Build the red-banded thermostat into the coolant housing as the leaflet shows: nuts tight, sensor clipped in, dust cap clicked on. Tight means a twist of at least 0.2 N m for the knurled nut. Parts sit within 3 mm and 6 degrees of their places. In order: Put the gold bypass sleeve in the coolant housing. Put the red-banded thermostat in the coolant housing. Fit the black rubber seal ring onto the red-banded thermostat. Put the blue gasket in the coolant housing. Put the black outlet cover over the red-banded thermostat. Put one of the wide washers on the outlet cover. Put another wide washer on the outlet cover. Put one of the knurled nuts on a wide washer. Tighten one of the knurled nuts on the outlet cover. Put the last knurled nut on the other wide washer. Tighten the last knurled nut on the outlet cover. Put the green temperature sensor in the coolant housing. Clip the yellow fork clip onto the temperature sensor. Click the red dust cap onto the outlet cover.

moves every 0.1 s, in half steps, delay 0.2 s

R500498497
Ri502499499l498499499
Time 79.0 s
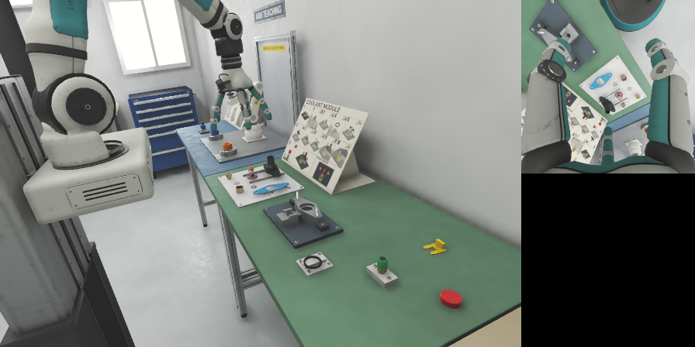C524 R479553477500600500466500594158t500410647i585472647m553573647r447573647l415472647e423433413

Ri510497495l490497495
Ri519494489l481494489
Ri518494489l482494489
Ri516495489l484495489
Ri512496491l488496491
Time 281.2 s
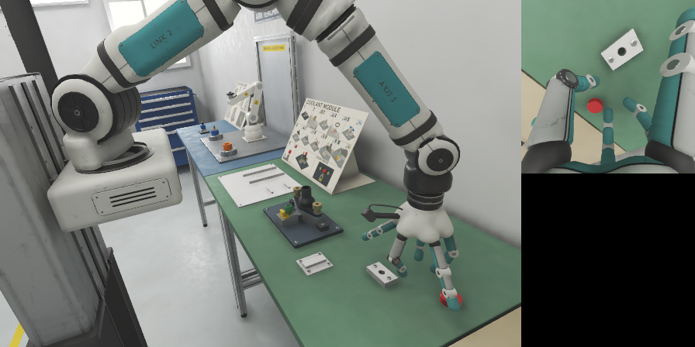C524 R573617370499600501593501537052t500466646i613463629m520528646r480527646l387463629e504482377

R524512475
R509504489
hold
hold
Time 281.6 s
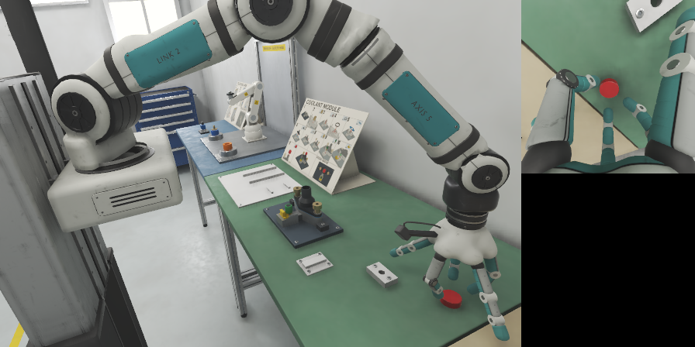C524 R582620362499600500593500537052t500466646i613463629m520528646r480527646l387463629e507490374

hold
hold
R499498502
R499498504
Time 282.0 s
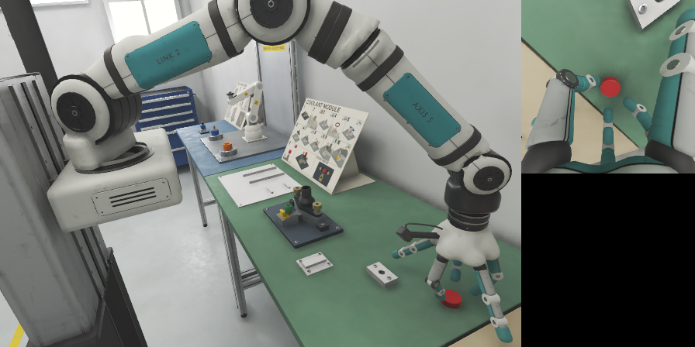C524 R582620362500600500593500537052t500466646i613463629m520528646r480527646l387463629e507489374

hold
hold
hold
R496506502
R496516505
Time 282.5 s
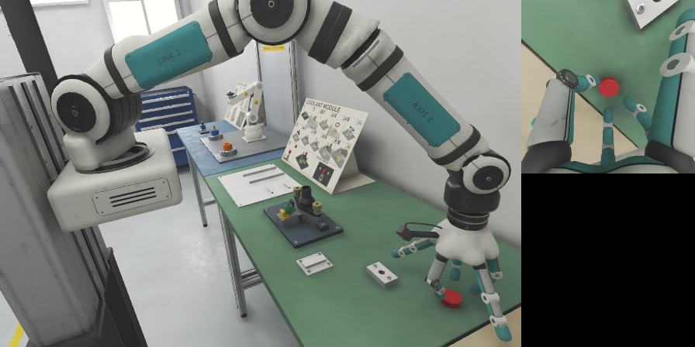C524 R582620362500600500593500537052t500466646i613463629m520528646r480527646l387463629e507490374

R497522503
R499522502
R497520500
R497514500
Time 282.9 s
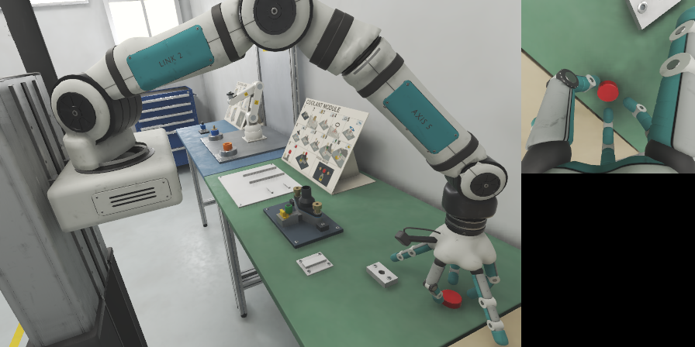C524 R582625363500600500593500537052t500466646i613463629m520528646r480527646l387463629e508493375

R498506499
hold
hold
hold
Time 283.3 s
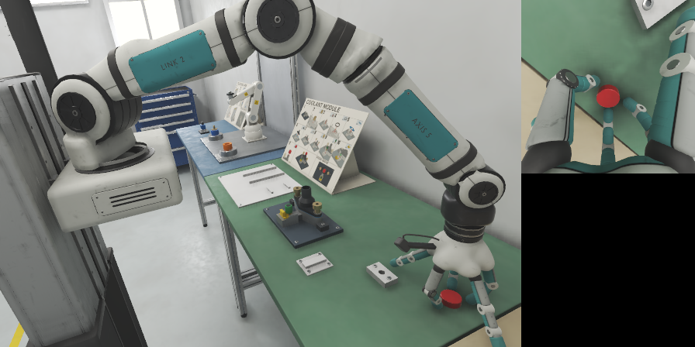C524 R582627363500600500593500537052t500466646i613463629m520528646r480527646l387463629e508494374

Rt500503500m499498500r502497500
Rt500505500m498496500r503496500
hold
Rt500505500m497497500r503496500
Rt500504500m497497500r503496500
Rt500504500m497497500r503496500
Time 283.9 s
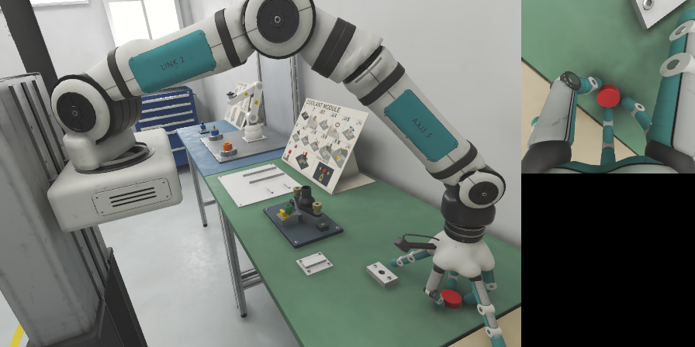C524 R582627363500600500593500537042t500471646i613463629m518524646r483523647l387463629e508494374

Rt500504500m498496500r503496500
Rt500504500m498496500r503496500
Rt500499500m497496500r500499500
Rt500505497i499501501m497497498r503496497l501501501
Rt500511495i496501503m495493496r506492495l504502503
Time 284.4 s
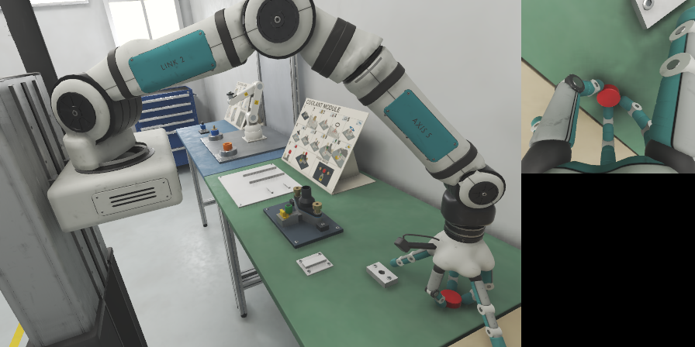C524 R582627363500600500593500537034t500475647i613463629m515521647r486520647l387463629e508494374

Rt500517492i493502506m493491494r508489493l507502506
Rt500515493i494502505m493490494l506502505
Ri494502505l506502505
Ri494502505l506502505
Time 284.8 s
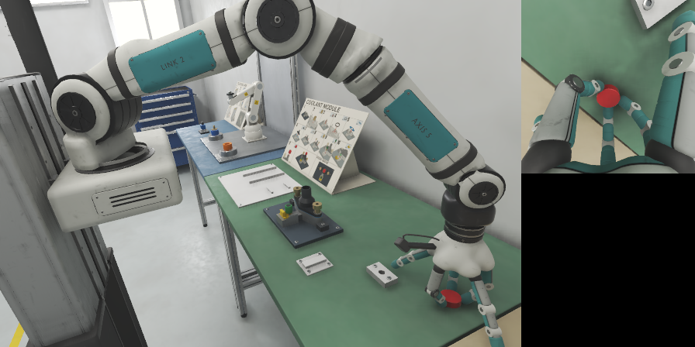C524 R582627363500600500593500537031t500477646i608465633m514520646r486519646l392465633e508494374

Ri494502504m493490494l506502504
Ri494502504l506502504
R496488505i494502504l506502504
R490470512i493502504l507502504
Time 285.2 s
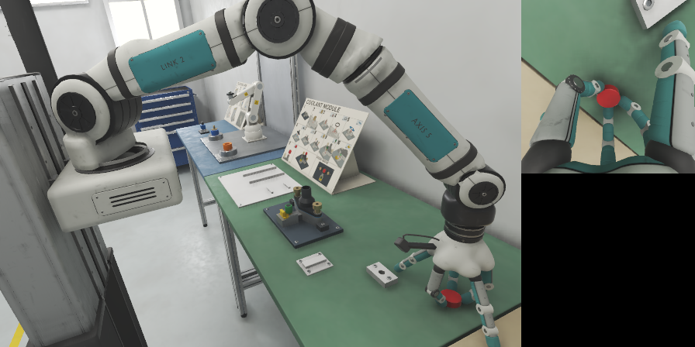C524 R582627363500600500593500537031t500477646i601467639m514520646r487519646l399467639e508494374

R477456533
R458452562
R444454584i497501502l504501502
R436456598
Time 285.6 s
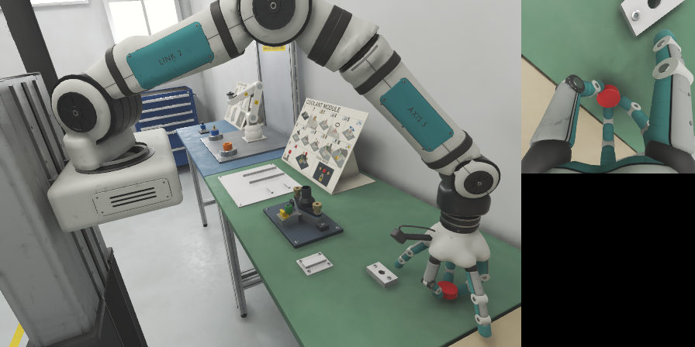C524 R579621368500600500593500537031t500477646i594469643m514520646r487519646l406469643e505484378

R435458602
R432460602
R432462602i501500499l502501501
R433462601
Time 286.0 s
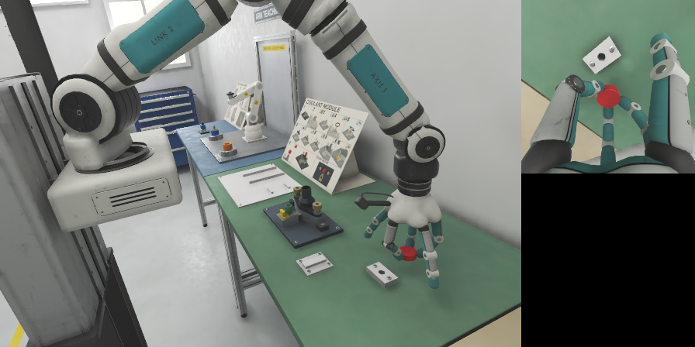C524 R565612389500600500593500537031t500477646i591470645m514520646r487519646l409470645e498469390

R433462601
R433462601i498501501
R433462601
R433462601
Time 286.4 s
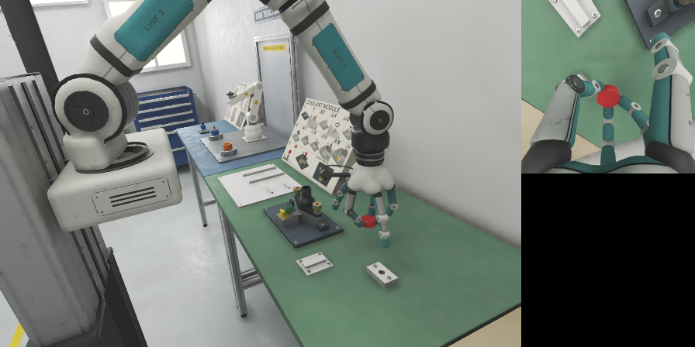C524 R550604411500600500593500537031t500477646i592470644m514520646r487519646l411471645e488458401

R433464601
R435466602
R436474598
R438486592
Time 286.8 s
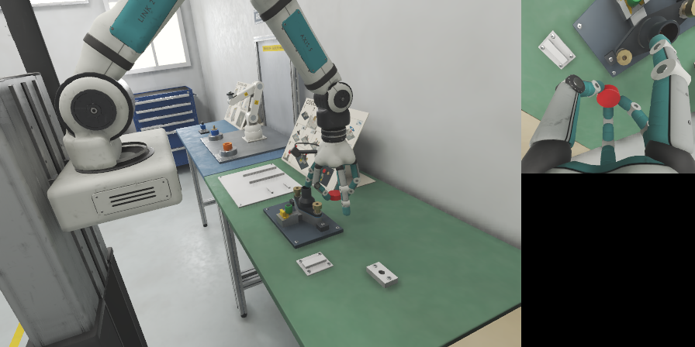C524 R536596433500600499593500537031t500477646i590471645m514520646r487519646l411471645e477451411

R452506572
R474526540
R491530513
R499514502503502500500
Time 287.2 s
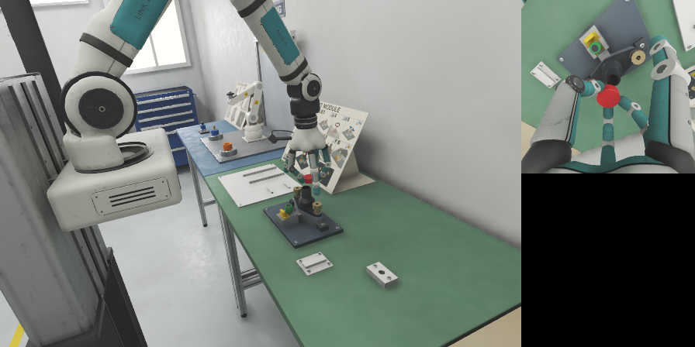C524 R524595451500600499593500537031t500477646i590471645m514520646r487519646l411471645e473451419

hold
hold
hold
hold
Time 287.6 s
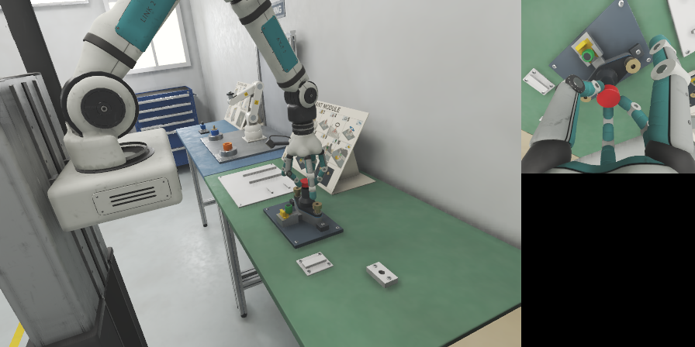C524 R523598452500600500593500536031t500477646i590471645m514520646r487519646l411471645e473452420

hold
R500500494
hold
hold
hold
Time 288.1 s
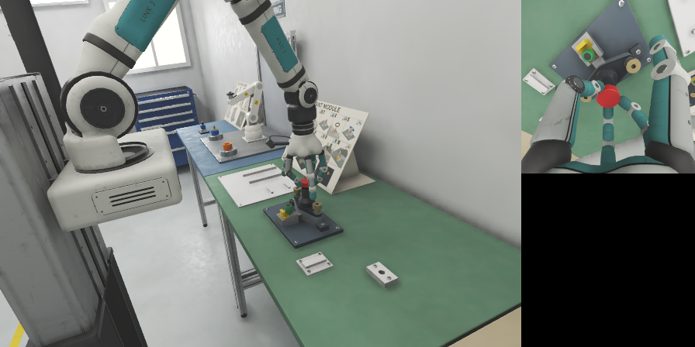C524 R524598452500600500593500536031t500477646i590471645m514520646r487519646l411471645e474452419

R498498496
R498500496500498500500
R498504496i499500500m492490494r506489495
R498506496
R497506497
R497506497
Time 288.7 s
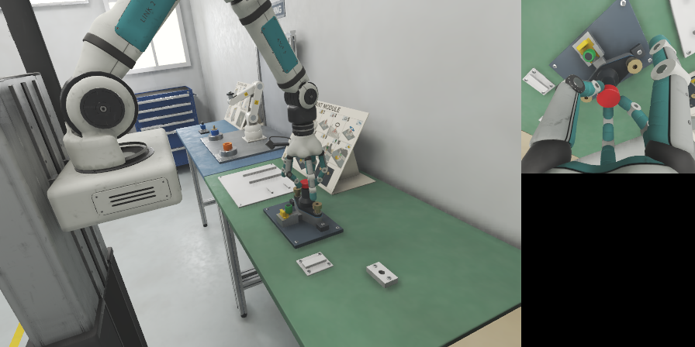C524 R523599451500600500593500537031t500477646i589471645m514520646r486519646l411471645e474453420

R498506499
R500508497
R500508497
R500508497
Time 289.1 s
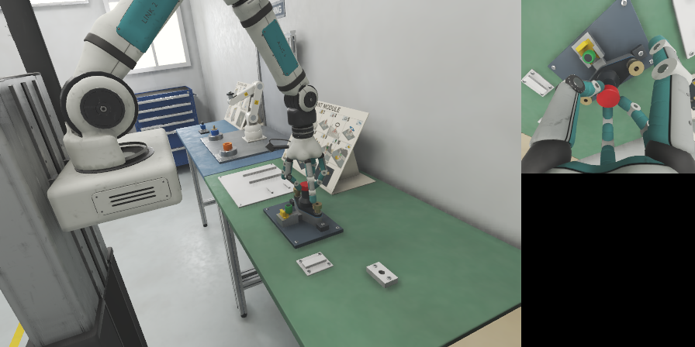C524 R523601452500600500593500537031t500477646i589471645m513520646r486519646l411471645e475454420

R500504497
hold
hold
R500502497
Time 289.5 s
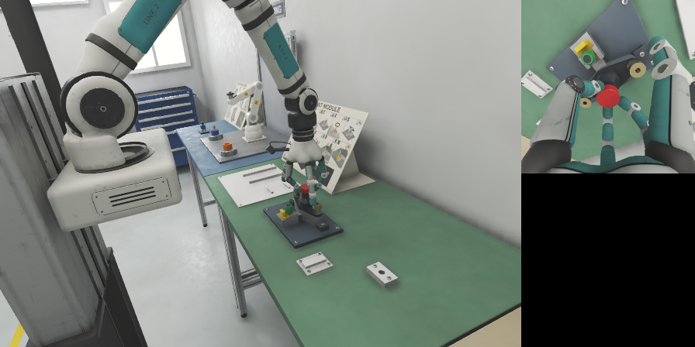C524 R523603451500600500593500537031t500477646i589471645m514520646r486518646l411471645e476455421

R500506497m494489494r508490494
R500506497
R500508497
R500510497
hold
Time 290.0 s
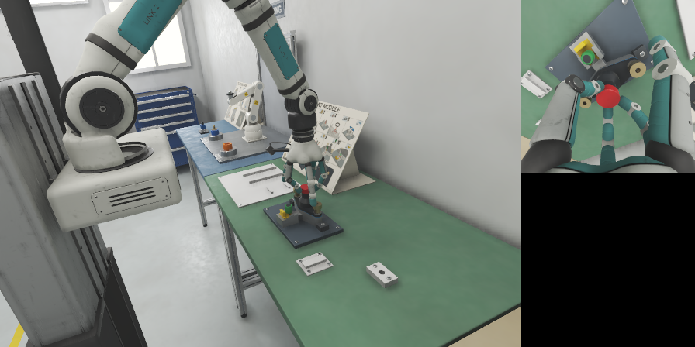C524 R523603451500600500593500537030t500477646i589471645m514519645r487518646l411471645e476455421

R500508497t500515492m493491495r506491495
hold
R500504497
R500500497
R500498497
R500496497
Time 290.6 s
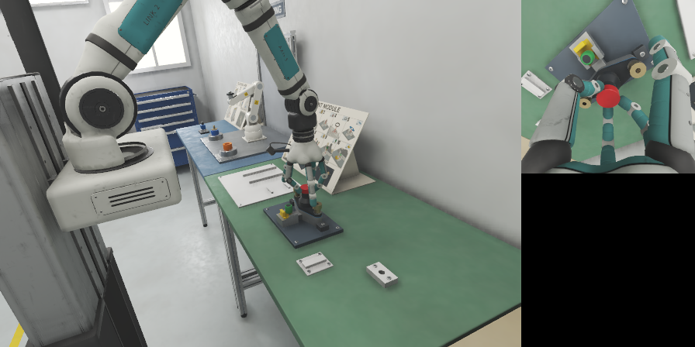C524 R523603451500600500593500537030t500476646i589471645m514519645r487518646l411471645e476455421

hold
R500496497
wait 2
Rt500508497m496495498r503495498
Rt500499500m500499500r500499500
Rm500501500r500501500
hold
